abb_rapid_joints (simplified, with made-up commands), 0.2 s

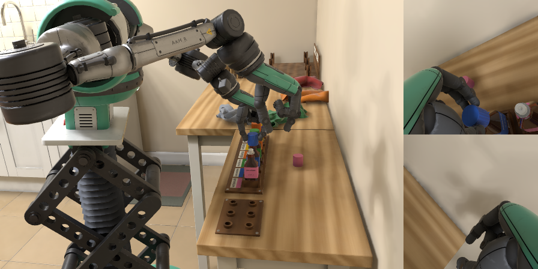R joints 105 100 -93 136 70 -65 40, 404 -330 253, 0 1 -100, 100 0 0, 11, tips 15 29 124, 15 65 126, 6 44 74, -10 40 66, -21 39 60. L joints 63 21 -80 115 24 -98 83, 415 -43 123, -1 0 -100, -100 0 1, 24, tips 15 -26 125, 23 -65 125, 6 -65 126, -10 -41 60, -21 -40 54. Torso joints 264. Camera 199 -1050 524, 7 93 -35, 99 -10 -7
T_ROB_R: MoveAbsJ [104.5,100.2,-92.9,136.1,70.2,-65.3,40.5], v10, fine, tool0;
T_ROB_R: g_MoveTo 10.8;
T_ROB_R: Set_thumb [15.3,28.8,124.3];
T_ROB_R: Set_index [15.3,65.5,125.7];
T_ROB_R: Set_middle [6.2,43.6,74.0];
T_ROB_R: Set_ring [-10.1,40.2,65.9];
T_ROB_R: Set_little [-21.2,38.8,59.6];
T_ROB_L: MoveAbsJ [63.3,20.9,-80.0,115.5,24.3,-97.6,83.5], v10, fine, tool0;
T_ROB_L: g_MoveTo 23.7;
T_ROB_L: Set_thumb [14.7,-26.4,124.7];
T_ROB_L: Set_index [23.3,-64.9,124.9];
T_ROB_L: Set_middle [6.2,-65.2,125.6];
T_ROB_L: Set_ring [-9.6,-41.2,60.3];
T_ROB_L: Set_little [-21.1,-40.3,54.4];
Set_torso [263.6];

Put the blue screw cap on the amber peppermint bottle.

T_ROB_R: g_MoveTo 10.1;
T_ROB_R: Set_thumb [15.2,28.9,124.3];
T_ROB_R: Set_index [14.7,65.2,124.9];
T_ROB_R: Set_middle [6.1,43.7,74.1];
T_ROB_R: Set_ring [-10.1,40.2,66.1];
T_ROB_R: Set_little [-20.8,38.8,59.6];
T_ROB_L: MoveAbsJ [62.8,22.0,-80.9,115.5,23.7,-94.8,81.8], v50, fine, tool0;
T_ROB_L: g_MoveTo 8.5;
T_ROB_L: Set_thumb [14.6,-30.1,124.1];
T_ROB_L: Set_index [23.8,-63.5,125.1];
T_ROB_L: Set_middle [6.2,-63.2,125.2];
T_ROB_L: Set_ring [-9.7,-40.9,60.6];
T_ROB_L: Set_little [-21.4,-40.4,54.3];
